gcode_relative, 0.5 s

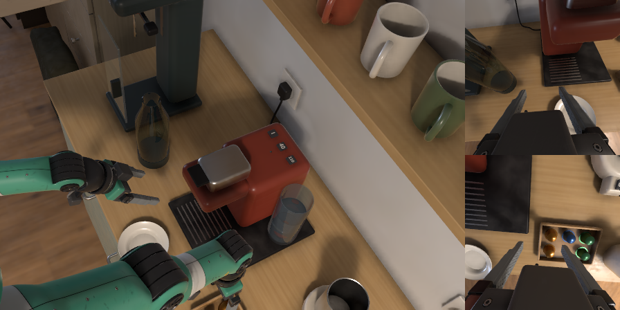R 380 -117 72, 0 0 -100, 0 -100 0, 80. L 337 166 126, 64 1 -77, 0 -100 -1, 68. Base. Camera 135 -366 1146, 35 43 -83, 87 -49 11

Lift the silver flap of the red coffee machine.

T2 G91 G1 X10.1 Y-55.4 Z86.2 A-0.2 B-18.2 C-0.4 S68.0
